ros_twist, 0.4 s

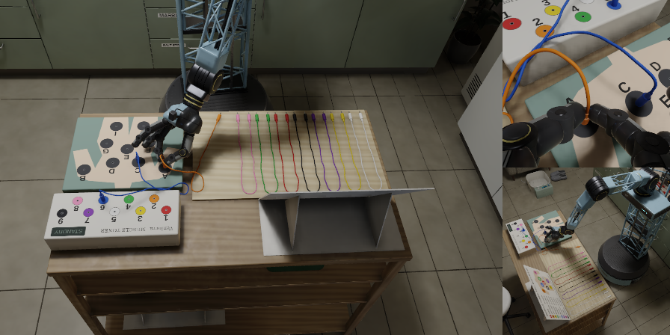R 807 -278 866, 51 -54 -67, -70 -71 4, 1, tips 0 -13 176, 30 95 176, 0 11 179, -30 96 176. Base. Camera 1691 -246 1970, -58 16 -80, 19 98 6

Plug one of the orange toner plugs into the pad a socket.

twist: {linear: {x: 0.000, y: 0.000, z: -0.036}, angular: {x: 0.00, y: 0.00, z: 0.00}}
gripper: {position: 0.000}
thumb: {thumb_x: 0.000, thumb_y: 0.000, thumb_z: 0.000}
index: {index_x: 0.000, index_y: 0.000, index_z: 0.000}
middle: {middle_x: 0.000, middle_y: 0.000, middle_z: 0.000}
ring: {ring_x: 0.000, ring_y: 0.000, ring_z: 0.000}
cmd_vel: {linear: {x: 0.000, y: 0.000}, angular: {z: 0.000}}
